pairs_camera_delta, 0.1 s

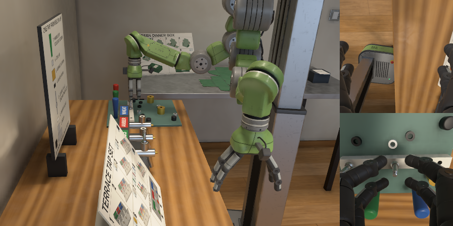R -168 -85 1567, -4 92 38, 15 38 -91, 24, tips 18 -20 147, 18 20 147, -18 20 146, -18 -20 146. L 183 167 803, -4 92 39, -100 -1 -8, 126, tips 18 74 147, 18 -74 147, -18 -74 147, -18 74 147. Base. Camera 648, 4 -92 -39

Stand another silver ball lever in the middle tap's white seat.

R: position x=-1 y=+6 z=+4 rotation rx=+0.4 ry=+0.0 rz=+0.2 grip=+1 thumb thumb_x=+0 thumb_y=+0 thumb_z=+0 index index_x=+0 index_y=+0 index_z=+0 middle middle_x=+0 middle_y=+0 middle_z=+0 ring ring_x=+0 ring_y=+0 ring_z=+0 | L: position x=+0 y=+0 z=+0 | base forward=+0 left=+0 turn_left=+0.0
